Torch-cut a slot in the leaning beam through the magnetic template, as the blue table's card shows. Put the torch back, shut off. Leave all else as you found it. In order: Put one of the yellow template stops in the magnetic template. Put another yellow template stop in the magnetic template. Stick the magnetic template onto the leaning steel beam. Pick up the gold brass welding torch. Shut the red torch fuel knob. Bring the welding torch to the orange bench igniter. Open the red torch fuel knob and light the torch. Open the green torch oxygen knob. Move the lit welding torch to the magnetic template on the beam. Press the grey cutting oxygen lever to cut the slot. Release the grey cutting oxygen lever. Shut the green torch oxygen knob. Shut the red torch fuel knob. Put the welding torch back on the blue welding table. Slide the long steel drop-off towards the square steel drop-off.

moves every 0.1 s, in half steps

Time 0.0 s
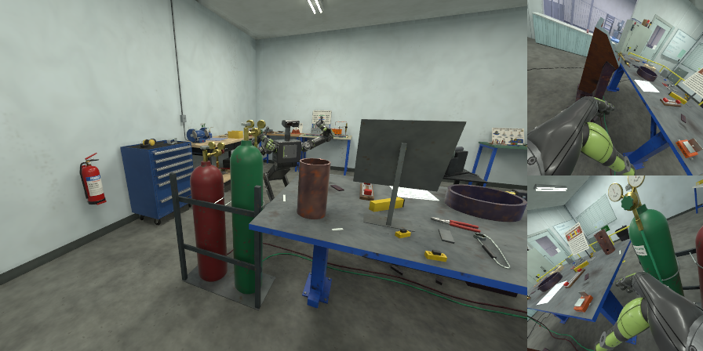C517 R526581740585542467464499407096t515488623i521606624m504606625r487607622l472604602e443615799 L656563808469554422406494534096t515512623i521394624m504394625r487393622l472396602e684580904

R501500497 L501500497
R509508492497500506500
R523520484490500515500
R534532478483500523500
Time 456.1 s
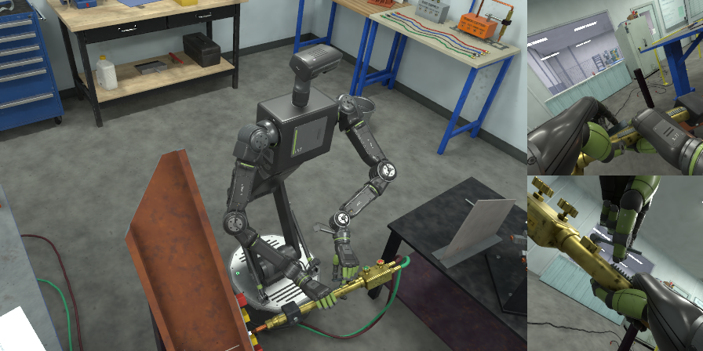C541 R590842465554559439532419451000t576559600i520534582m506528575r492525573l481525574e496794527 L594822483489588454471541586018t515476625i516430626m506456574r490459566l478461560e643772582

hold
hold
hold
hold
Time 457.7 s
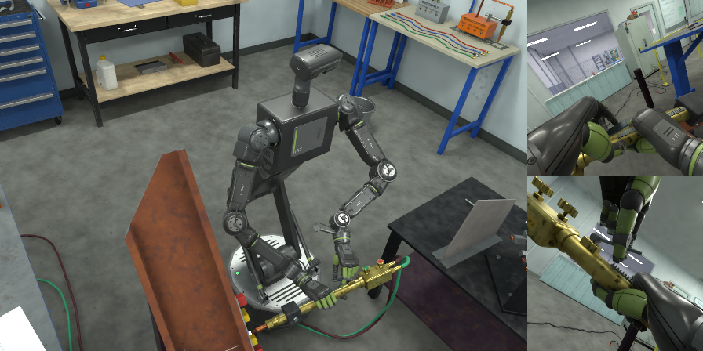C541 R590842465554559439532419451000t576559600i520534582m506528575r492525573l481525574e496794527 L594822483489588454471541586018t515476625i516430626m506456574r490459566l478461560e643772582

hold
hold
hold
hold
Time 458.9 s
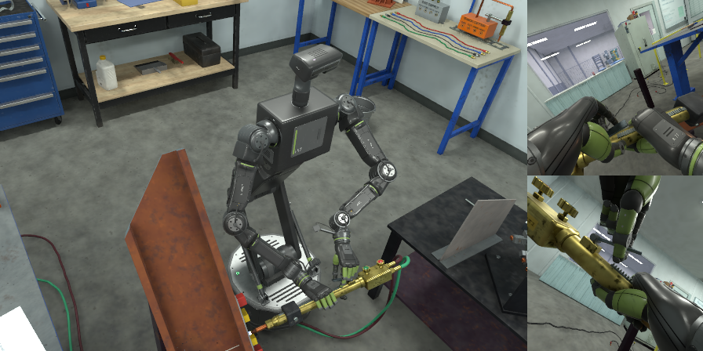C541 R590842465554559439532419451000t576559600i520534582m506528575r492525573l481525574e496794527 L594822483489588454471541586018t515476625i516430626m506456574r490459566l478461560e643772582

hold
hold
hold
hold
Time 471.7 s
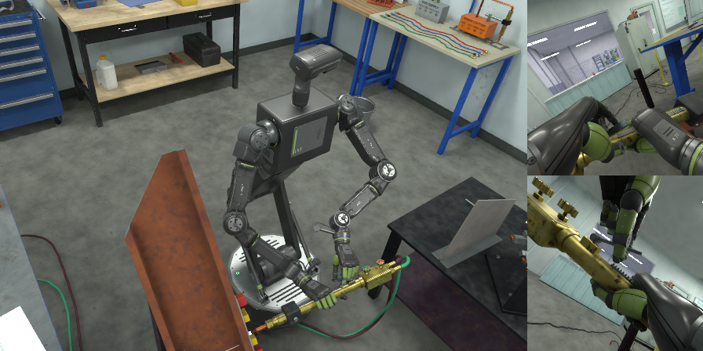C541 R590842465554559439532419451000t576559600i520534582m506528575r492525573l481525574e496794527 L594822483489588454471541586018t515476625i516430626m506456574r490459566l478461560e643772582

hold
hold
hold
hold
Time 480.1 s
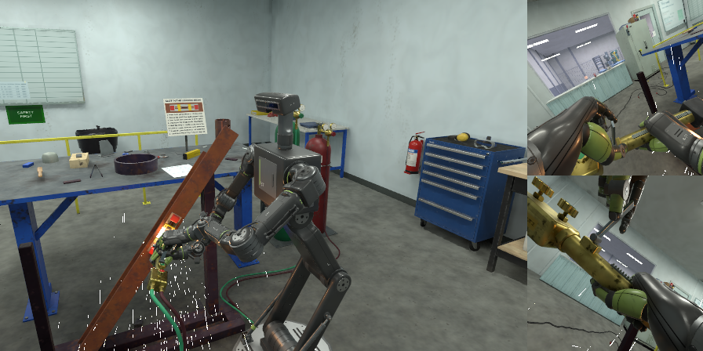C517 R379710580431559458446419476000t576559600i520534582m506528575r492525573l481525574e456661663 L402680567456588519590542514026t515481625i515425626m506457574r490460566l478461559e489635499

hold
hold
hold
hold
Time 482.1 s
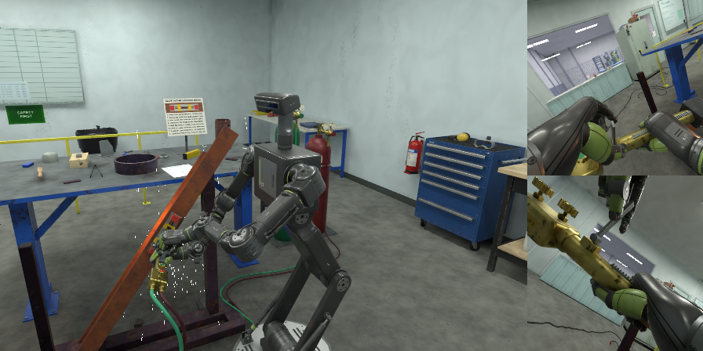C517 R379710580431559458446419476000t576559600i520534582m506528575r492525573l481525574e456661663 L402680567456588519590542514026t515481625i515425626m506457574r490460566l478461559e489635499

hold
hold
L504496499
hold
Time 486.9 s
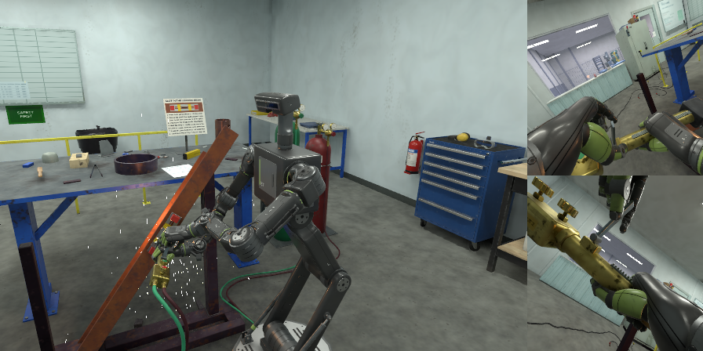C517 R381706581431559458446419476000t576559600i520534582m506528575r492525573l481525574e457661666 L404676569456588519590542514026t515481625i515425626m506457574r490460566l478461559e489634498

hold
R506490502 L505496498
R508490503
L506494500
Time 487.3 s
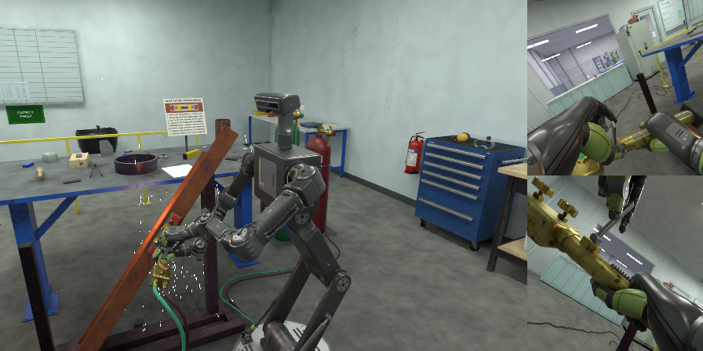C517 R382706581431559458446419476000t576559600i520534582m506528575r492525573l481525574e457661666 L404676568456588519590542514026t515481625i515425626m506457574r490460566l478461559e489634498

R506488502
hold
R504488501 L504496499
hold
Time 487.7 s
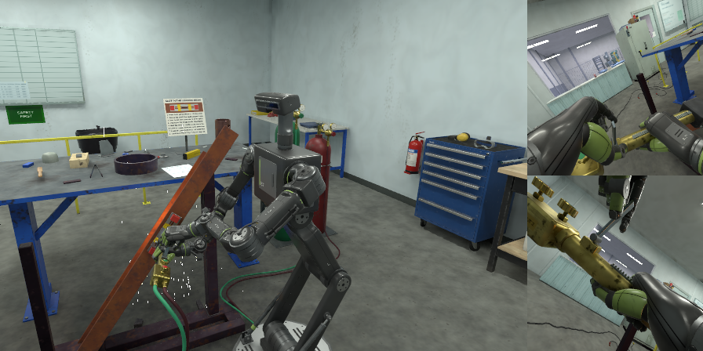C517 R382706582431559458446419476000t576559600i520534582m506528575r492525573l481525574e457660667 L404676569456588519590542514026t515481625i515425626m506457574r490460566l478461559e489634498

R506488500
R506488500 L504494499
R506488502
hold
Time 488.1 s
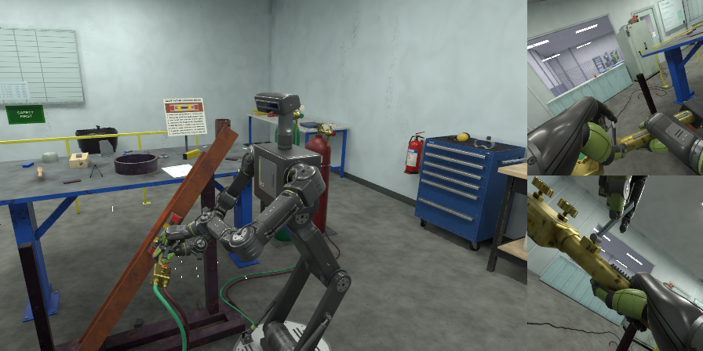C517 R382705582431559458446419476000t576559600i520534582m506528575r492525573l481525574e457660667 L404675569456588519590542514026t515481625i515425626m506457574r490460566l478461559e489634498

R506488502 L504496499
hold
L506496500
hold
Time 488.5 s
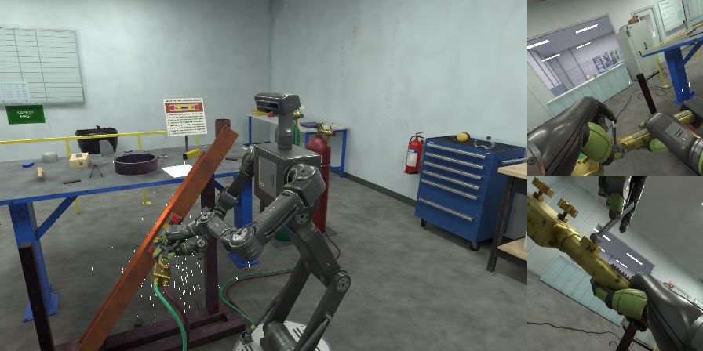C517 R382705582431559458446419476000t576559599i520534582m506528575r492525573l481525574e458660667 L405675569456588519590542514026t515481625i515425626m506457574r490460566l478461559e489634498

R506488502 L504496499
L504494499
hold
hold
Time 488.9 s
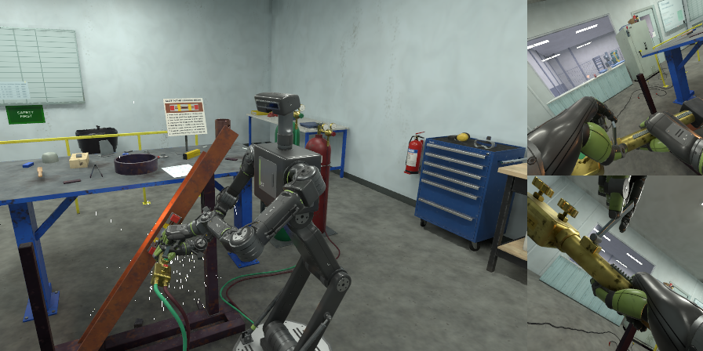C517 R382705582431559458446419476000t576559600i520534582m506528575r492525573l481525574e458660668 L405675569456588519590542514026t515481625i515425626m506457574r490460566l478461559e489634498

R506488500 L504496499
L506494500
R506488502
hold
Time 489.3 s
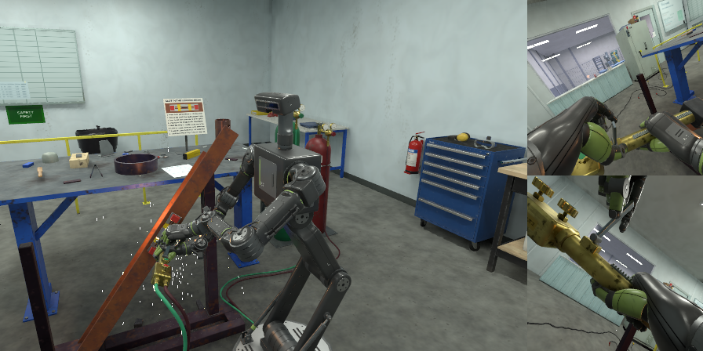C517 R383705582431559458446419476000t576559600i520534582m506528575r492525573l481525574e458660668 L405674569456588519590542514026t515481625i515425626m506457574r490460566l478461559e489634498

R504488501
R504488499 L504496501
R506488500
R506488502 L506494500
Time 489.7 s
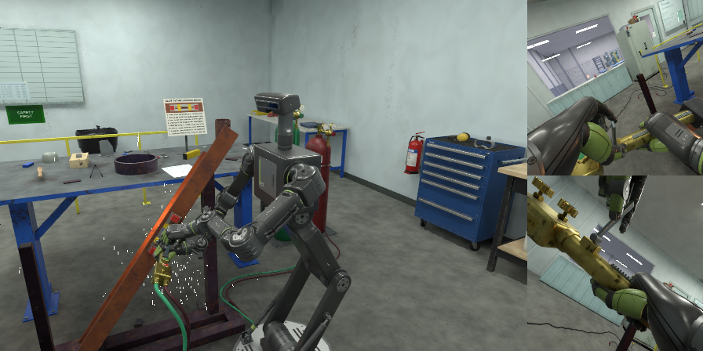C517 R383704582431559458446419476000t576559600i520534582m506528575r492525573l481525574e458660668 L405674569456588519590542514026t515481625i515425626m506457574r490460566l478461559e489634498

R506488502
hold
L504496499
R504488501
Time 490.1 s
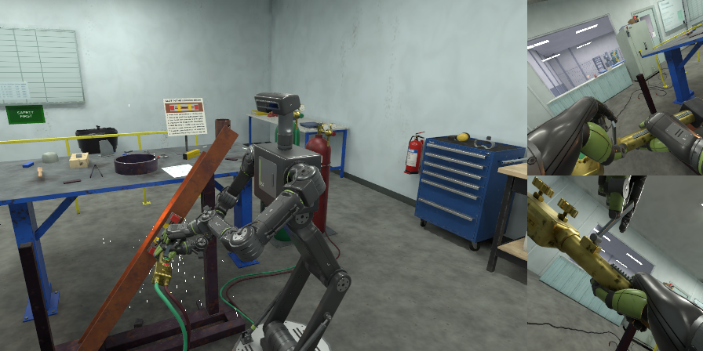C517 R383704582431559458446419476000t576559600i520534582m506528575r492525573l481525574e458660668 L405674569456588519590542514026t515481625i515425626m506457574r490460566l478461559e489633497

R506488502 L504494499
R506488502
hold
L504496501
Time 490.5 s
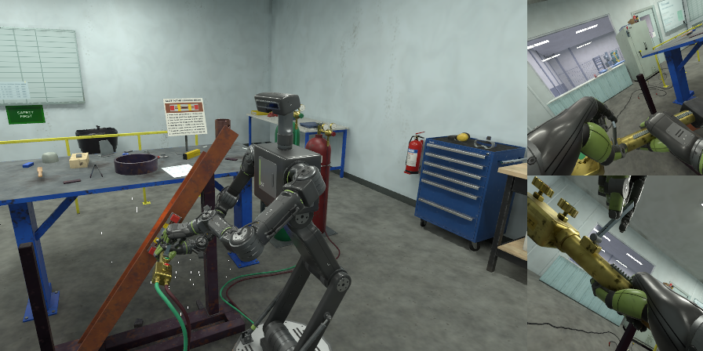C517 R383704582431559458446419476000t576559600i520534582m506528575r492525573l481525574e458660669 L406674569456588519590542514026t515481625i515425626m506457574r490460566l478461559e489633497

R506488502
R506486502 L506496500
L506494500
hold
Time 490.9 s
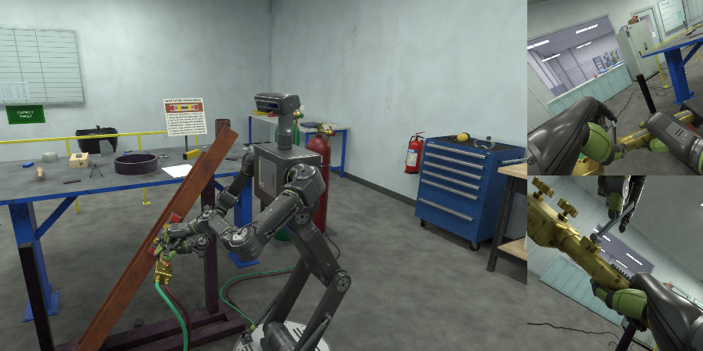C517 R383703582431559458446419476000t576559600i520534582m506528575r492525573l481525574e458660669 L406673569456588519590542514026t515481625i515425626m506457574r490460566l478461559e489633497

hold
R506488502 L504496499
hold
hold
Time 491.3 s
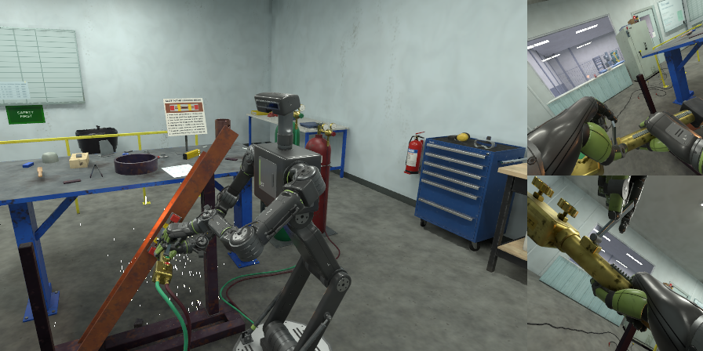C517 R384703582431559458446419476000t576559600i520534582m506528575r492525573l481525574e458660670 L406673569456588519590542514026t515481625i515425626m506457574r490460566l478461559e489633497

L504496499
hold
hold
R504490499
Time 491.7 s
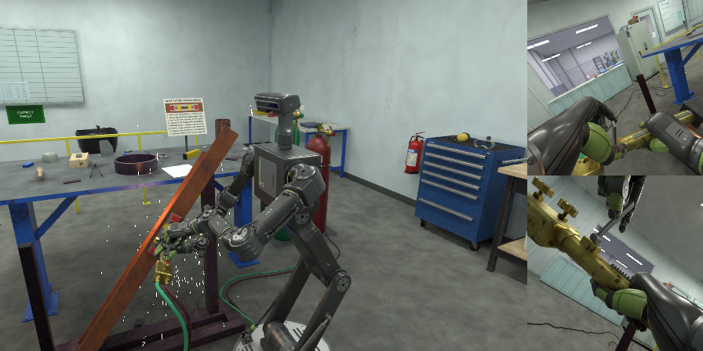C517 R384703583431559458446419476000t576559600i520534582m506528575r492525573l481525574e458660670 L406673569456588519590542514026t515481625i515425626m506457574r490460566l478461559e489633497

hold
R504490499494502492500 L504496499
R504488499 L504494499
hold
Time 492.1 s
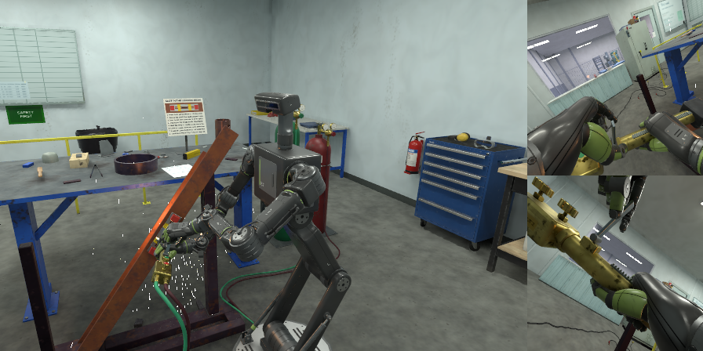C517 R384703582431559458446420476000t576559600i520534582m506528575r492525573l481525574e458660669 L406673569456588519590542514026t515481625i515425626m506457574r490460566l478461559e489633497

R506488500
L504496499
R506488502
L504494499
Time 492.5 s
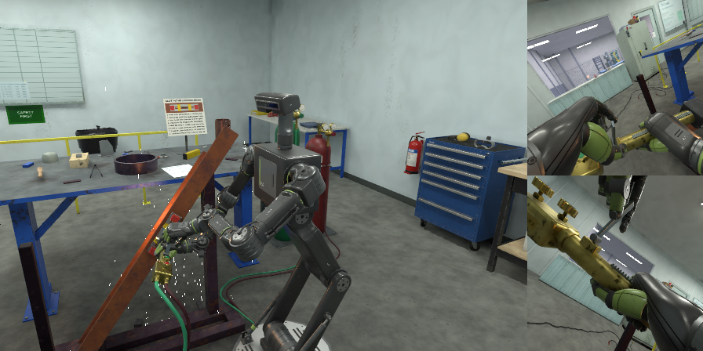C517 R384703582431559458446420476000t576559600i520534582m506528575r492525573l481525574e459660670 L406672569456588519590542514026t515481625i515425626m506457574r490460566l478461559e489633497

hold
R506488502 L506494500
hold
hold
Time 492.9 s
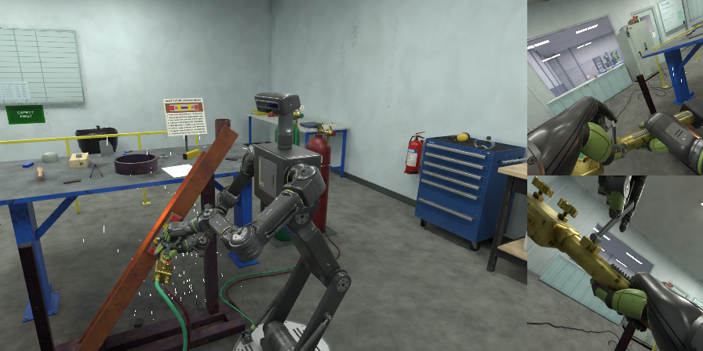C517 R384702583431559458446420476000t576559600i520534582m506528575r492525573l481525574e459660670 L406672570456588519590542514026t515481625i515425626m506457574r490460566l478461559e489633497

L504496499e494490500
R506488500 Le494490500
L504494501
R506488502
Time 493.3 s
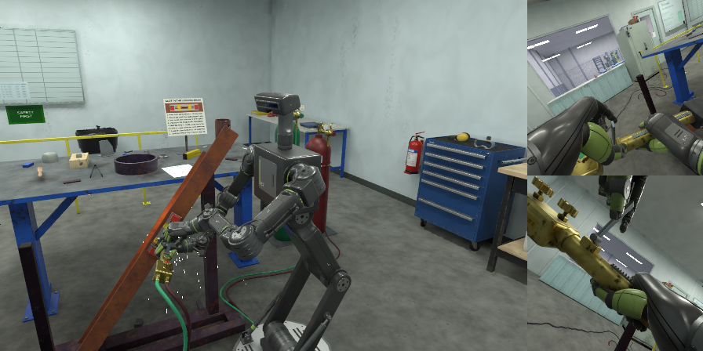C517 R384702582431559458446420476000t576559599i520534582m506528575r492525573l481525574e459660670 L407672570456588519590542514026t515481625i515425626m506457574r490460566l478461559e488632497

hold
L506496500
R506488500
L504496499
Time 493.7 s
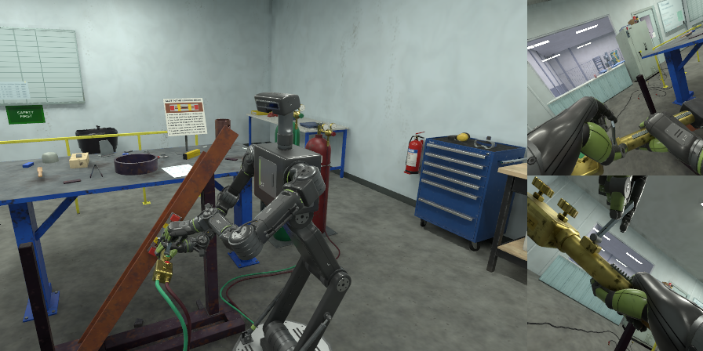C517 R385702583431559458446420476000t576559600i520534582m506528575r492525573l481525574e459660671 L407671570456588519590542514026t515481625i515425626m506457574r490460566l478461559e488632497

R506488502
L504494499
hold
R504488499 L504496499
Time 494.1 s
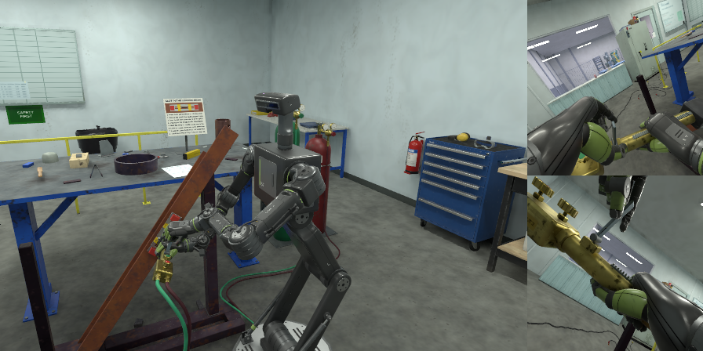C517 R385702583431559458446420476000t576559600i520534582m506528575r492525573l481525574e459660671 L407671570456588519590542514026t515481625i515425626m506457574r490460566l478461559e488632497

R506486500 L506496500
hold
hold
L504496499
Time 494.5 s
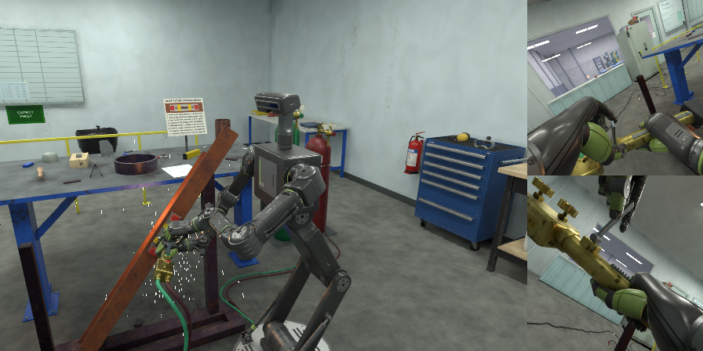C517 R385701583431559458446420476000t576559600i520534582m506528575r492525573l481525574e459660671 L407671570456588519590542514026t515481625i515425626m506457574r490460566l478461559e488632497

R506488502 L504494499
hold
hold
R504488501 L506496500
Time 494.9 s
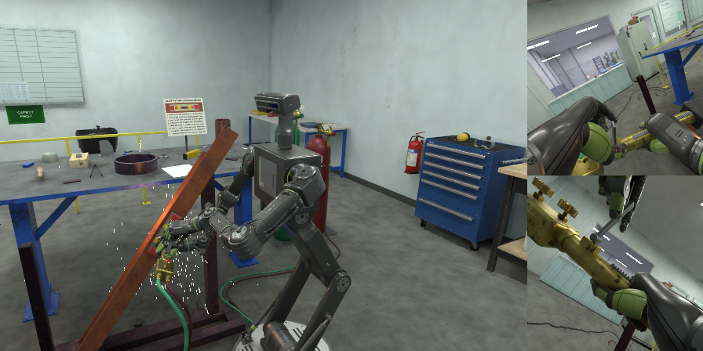C517 R385701583431559458446420476000t576559600i520534582m506528575r492525573l481525574e459659671 L407671570456588519590542514026t515481625i515425626m506457574r490460566l478461559e488631497

hold
R506488502 L504496499
R506488500 L504496499
L504494499
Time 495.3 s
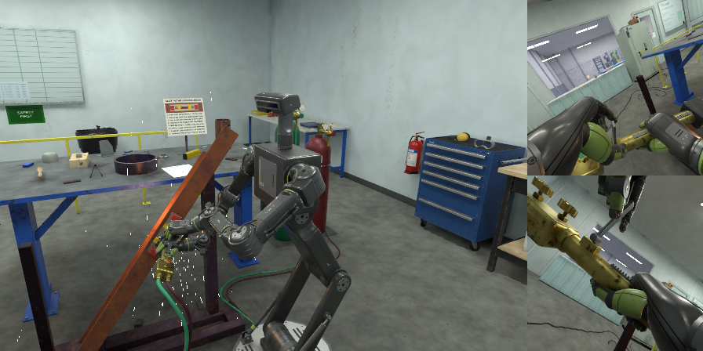C517 R385700583431559458446420476000t576559600i520534582m506528575r492525573l481525574e459659672 L408670570456588519590542514026t515481625i515425626m506457574r490460566l478461559e488631497

hold
R506488502 L504496499
L506496502
R506488502
